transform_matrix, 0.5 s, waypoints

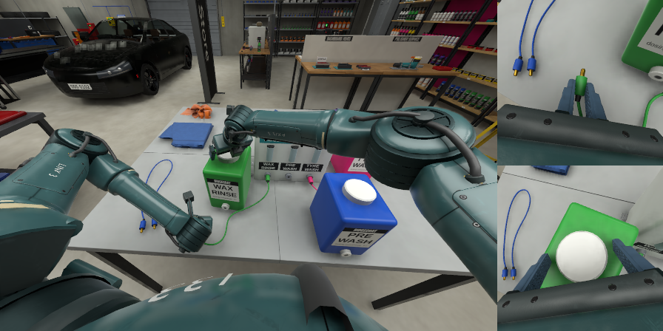R 531 244 229, 40 41 -82, 71 -70 0, 104. L 329 311 64, 44 53 -73, 47 -82 -32, 17. Base. Head 18 42. Camera 109 26 587, 71 23 -67, 31 -95 0
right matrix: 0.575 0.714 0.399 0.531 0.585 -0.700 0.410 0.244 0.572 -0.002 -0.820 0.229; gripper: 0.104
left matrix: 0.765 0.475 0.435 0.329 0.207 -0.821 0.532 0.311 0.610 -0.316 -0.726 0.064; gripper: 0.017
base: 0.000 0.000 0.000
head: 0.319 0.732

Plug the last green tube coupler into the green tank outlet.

right matrix: 0.585 0.703 0.405 0.531 0.576 -0.711 0.402 0.244 0.571 -0.002 -0.821 0.229; gripper: 0.040
left matrix: 0.805 0.145 0.575 0.359 -0.189 -0.856 0.481 0.228 0.562 -0.496 -0.661 0.048; gripper: 0.001
